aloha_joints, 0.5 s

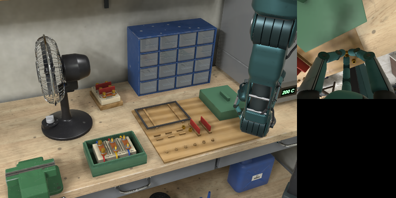R joints 83 6 104 40 -100 109, 192 -329 48, 0 0 -100, -100 3 0, 10, tips 0 -12 152, 12 7 152, -12 7 152. Torso joints 824. Base. Camera -112 836 833, 48 -70 -53, -82 -57 2
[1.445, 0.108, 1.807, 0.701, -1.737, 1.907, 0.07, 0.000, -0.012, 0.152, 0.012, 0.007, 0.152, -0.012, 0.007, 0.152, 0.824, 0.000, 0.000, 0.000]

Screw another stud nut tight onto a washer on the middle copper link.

[1.284, 0.077, 2.117, 0.736, -1.932, 2.121, 0.00, 0.000, -0.006, 0.149, 0.005, 0.003, 0.148, -0.003, 0.002, 0.148, 0.824, 0.000, 0.000, 0.000]
